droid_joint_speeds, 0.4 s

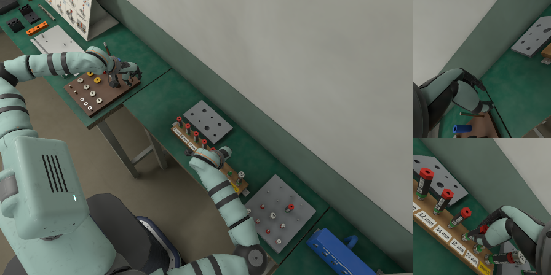R joints 76 45 -61 109 74 -104 109, 552 -80 886, 1 1 -100, 100 0 1, 4, tips 13 27 104, 15 51 105, 5 38 53. L joints 51 96 -37 114 92 -67 59, 520 378 952, 0 0 -100, -100 1 0, 17, tips 13 -19 104, 13 -60 106, 5 -37 62. Torso joints 188. Base. Camera 245 -326 1836, 31 33 -89, 72 -69 0

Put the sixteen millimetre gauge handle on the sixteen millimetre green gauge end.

[-0.01, -0.01, -0.01, -0.01, -0.02, 0.01, 0.00, 0.92, -0.006, -0.054, 0.020, -0.006, 0.054, 0.022, 0.000, 0.000, 0.000, 0.00, 0.00, 0.00, 0.00, 0.00, 0.00, 0.00, 0.79, 0.000, 0.000, 0.000, 0.000, 0.000, 0.000, 0.000, 0.000, 0.000, 0.000, 0.000, 0.000, 0.000]
